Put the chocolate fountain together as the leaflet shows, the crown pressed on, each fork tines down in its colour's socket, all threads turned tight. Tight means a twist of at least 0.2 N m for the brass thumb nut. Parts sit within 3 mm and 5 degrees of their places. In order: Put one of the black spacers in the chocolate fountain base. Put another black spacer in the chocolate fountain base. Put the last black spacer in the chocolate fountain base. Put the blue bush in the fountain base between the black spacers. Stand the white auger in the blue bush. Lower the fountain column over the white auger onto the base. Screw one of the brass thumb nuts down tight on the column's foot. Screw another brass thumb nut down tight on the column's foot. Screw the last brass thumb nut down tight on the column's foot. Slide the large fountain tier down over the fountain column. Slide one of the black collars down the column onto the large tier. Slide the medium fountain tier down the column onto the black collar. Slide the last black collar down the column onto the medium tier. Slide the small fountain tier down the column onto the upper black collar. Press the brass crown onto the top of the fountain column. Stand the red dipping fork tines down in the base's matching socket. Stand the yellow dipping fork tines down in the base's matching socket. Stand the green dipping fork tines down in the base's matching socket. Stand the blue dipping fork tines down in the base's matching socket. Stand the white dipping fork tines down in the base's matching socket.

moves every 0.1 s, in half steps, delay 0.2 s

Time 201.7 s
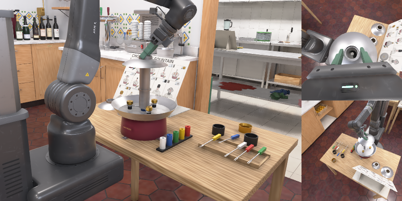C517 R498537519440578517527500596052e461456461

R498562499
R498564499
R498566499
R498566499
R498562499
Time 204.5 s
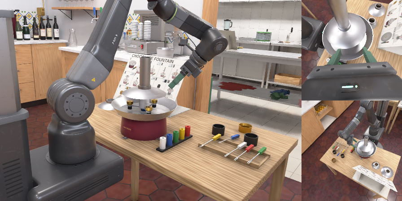C517 R530566515439577520532500595069e493470475

R584562500
R583562502500500500500
R581562501
R583562502499500497500
R584560504
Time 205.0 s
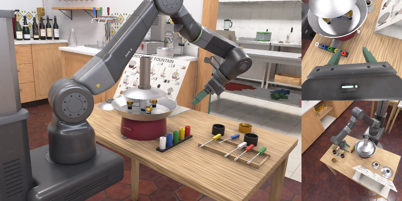C517 R554583516438576521532500595069e514488481

R576556507500498496500
R562546504500498496500
R539530503
R515512501499500497500
hold
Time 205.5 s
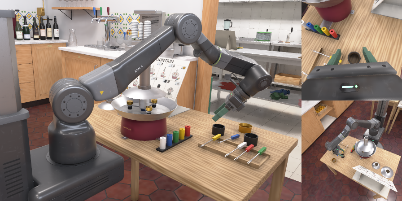C517 R575598517439577520531500595069e531509484

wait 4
R497498501
hold
hold
R497518501
R498538499
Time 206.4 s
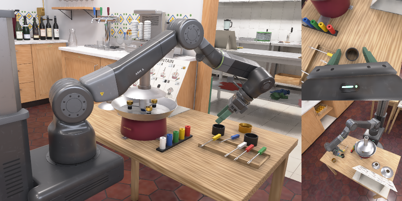C517 R578600517440578520531500595069e532512485

R498542499
R498532499
R496516500
R497504501
hold
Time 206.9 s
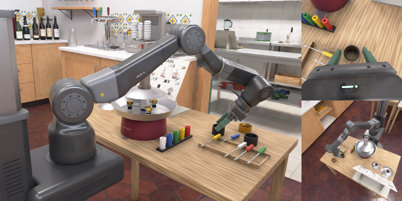C517 R578609517440577520531500595069e534516485

R498498499500500500460
R498498499500500500460
R498498499500500500460
hold
R497498501500500500460
R497498501500500500490
R497492501500500500490
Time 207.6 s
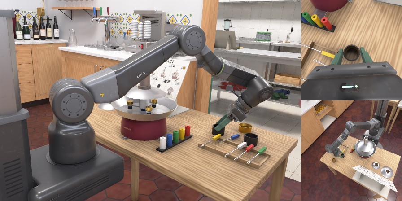C517 R578609517440577520531500595051e534517486

R496466500500500500490
R488438501500502500500
R471416503500506500500
R455408503502510501500
R443408505501512503500
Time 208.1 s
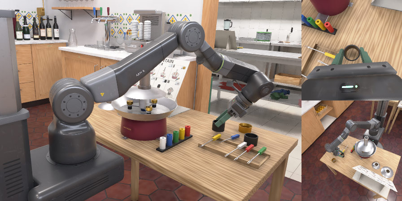C517 R577602517440577520532500595050e532513485

R436412504501512503500
R434412505501510503500
R435412503501508503500
R433416502500506500500
R431418501
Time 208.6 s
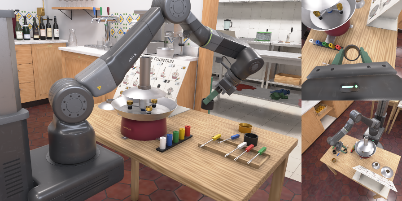C517 R562578518441576527541500591050e517489480

R428418502498502499500
R427420501498500499500
R427420501499500497500
R428420500499500497500
R428420500
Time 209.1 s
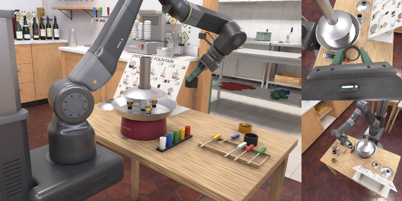C517 R543556519443577528544500590050e497472474

R429420501498498499500
R429420501
R428422500499500497500
R423426499
R419434499
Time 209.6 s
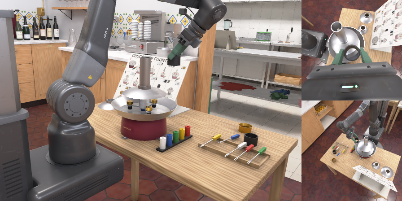C517 R524535519444579527544500590050e476460466

R410466502501502503500
R410498502502504505500
R436526500
R471540498
R493530501
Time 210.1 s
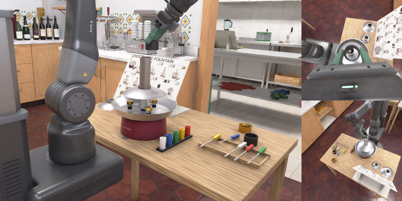C517 R502523519445578528546500589050e457455455

hold
R498500499
hold
hold
hold
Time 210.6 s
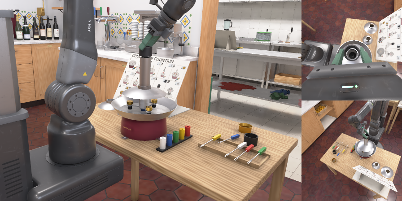C517 R498529520444578529546500589050e456455455

R501500498
hold
R501500498
hold
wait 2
R498502499
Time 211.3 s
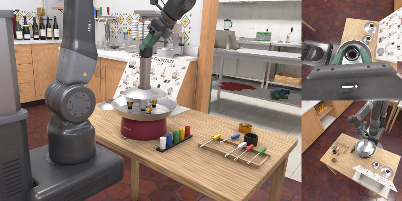C517 R498529519444578529546500589050e456455455

R496506500
R496508500
R498504499
hold
R500500500
R499500502
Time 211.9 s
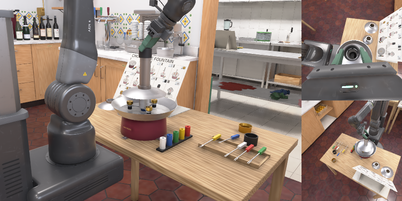C517 R498530519444578528546500589050e456455455

R497500501
R496500498
hold
R499502497
hold
R500504500
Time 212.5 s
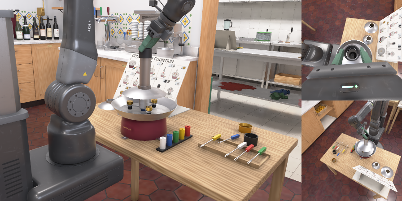C517 R498531519444578529546500589050e456455455

R500506500
R498506499
hold
R498500499
hold
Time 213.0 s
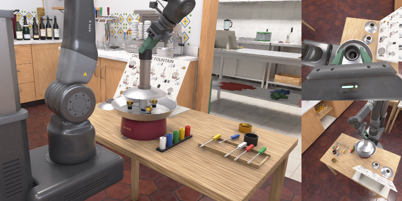C517 R498532519444578529546500589050e456455455

hold
R498522499
R498546499
R500558500
R500560500
R498562499
R498560499
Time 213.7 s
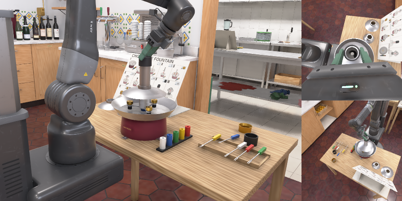C517 R498540519444578529546500589050e459455457

R498554499
R498548499
R498534499
R498522499
R498510499
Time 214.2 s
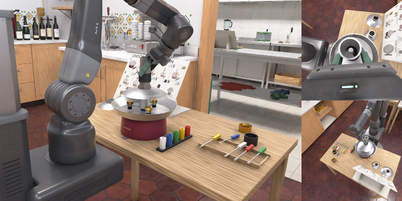C517 R498556519444578529546500589050e465457463

hold
hold
R498500499
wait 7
R498500499500500500514
hold
hold
hold
hold
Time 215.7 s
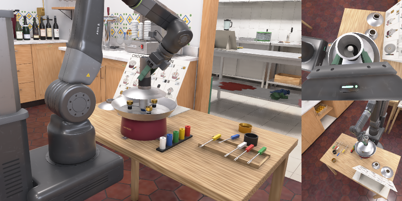C517 R498559519444578529546500589050e466457464

hold
R504492497
R519470490
R535446480
R544426478500498500500
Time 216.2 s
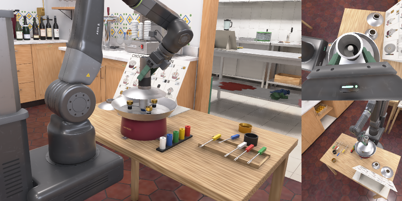C517 R499558519444578529546500589064e466457463

R538412484497494496506
R507408504496488491500
R471416528494480486500
R447438548493476483500
R435466562493474483500
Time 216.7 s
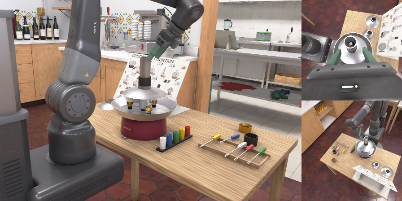C517 R505536517446581524540500592070e462456459

R435504570494472481500
R442534573496472482500
R449556573498474483500
R456568569500476484500
R457570568500476484500
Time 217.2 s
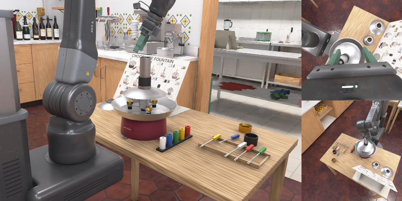C517 R489535535457590506515501599070e456456462

R459570569501476485500
R459570569501476485500
R460570569501478485500
R460570569503478486500
R460570569505480487500
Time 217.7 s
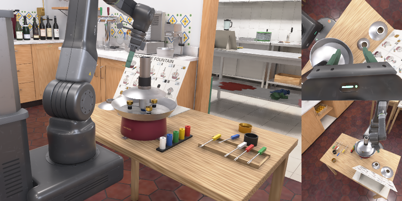C517 R478554554471596497492501600070e456460479

R463570569505480487500
R463570569505480487500
R462570570504480488500
R462570570504482488500
R464572571505482487500
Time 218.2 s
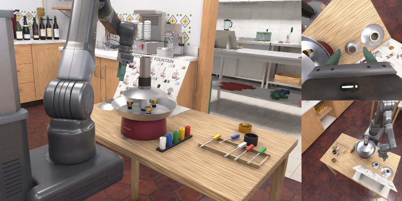C517 R467574574484599495473500596070e452468498

R465570570507482488500
R465570570506482489500
R467568566507484490500
R470558556507486492500
R477542542506490494500
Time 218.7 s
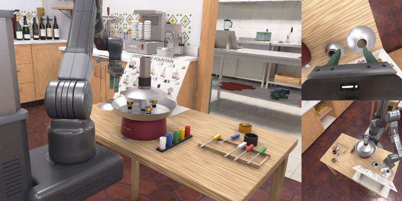C517 R457594594496600497457501590070e445482518

R488520523
R497504505503498499500
hold
R502498496500500500500
R501498498
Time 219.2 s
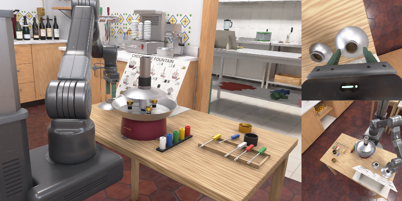C517 R453602602500600500451500587070e441491526

hold
hold
hold
R500496496
hold
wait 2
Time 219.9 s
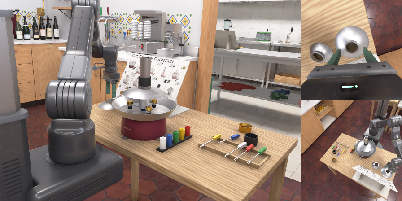C517 R453602602500600500451500587070e441491526

R501518498
R503538499
R503542499
R501532498
R501516498
R501504498
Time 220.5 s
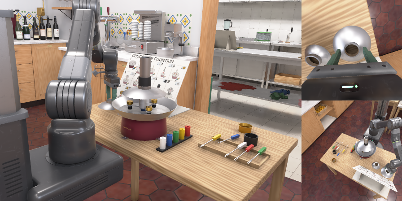C517 R454609602500600500451500587070e441494529

hold
R499498497500500500460
R499498497500500500460
R499498497500500500460
R501498498
R501498498500500500460
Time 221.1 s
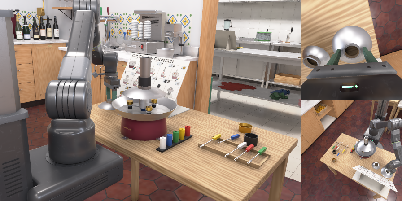C517 R454611602500600500451500587068e441495530

R501498498500500500490
R499492497500500500490
R500466496500500500490
R505432491
R513408475500500504500
R522402459497500505500
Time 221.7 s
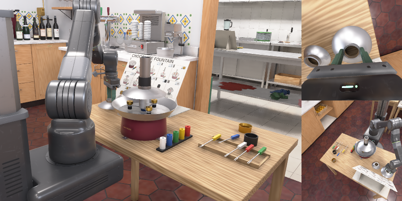C517 R454608602500600499451500587052e441494529

R531406446496500507500
R533412438494500511500
R537414436494500511500
R538414434493500510500
R536414433493498508500
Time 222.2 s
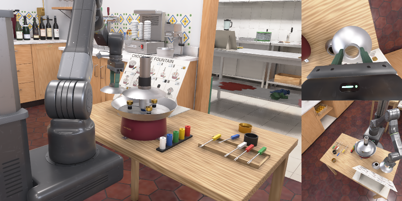C517 R460584591494600497451499587052e446479514

R536414433496496507500
R537414431497494505500
R538416430496492503500
R538420430498488499500
R539420428501484498500
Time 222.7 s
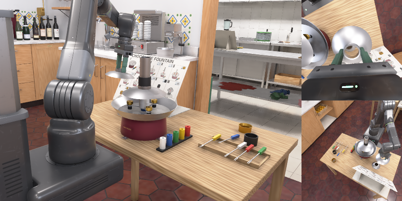C517 R470561573487599493449499586052e451467496

R540420426503480495500
R540422426504478493500
R537424427507476492500
R538426425507476490500
R541434420507476490500
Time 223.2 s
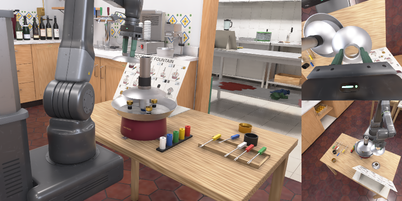C517 R480539554491599493436500577052e451458475

R546446414507480492500
R549466408505486496500
R550488407504490497500
R543516421502494496500
R533536438
